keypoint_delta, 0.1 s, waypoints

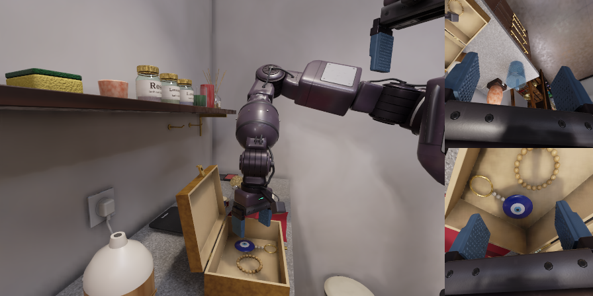R 83 295 537, -2 100 2, -81 0 -58, 86. L 266 -80 291, 0 100 0, 47 0 -88, 94. Camera 390, 0 15 99, 100 -1 0

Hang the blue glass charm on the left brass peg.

R489512517496499499504500504 L500500500
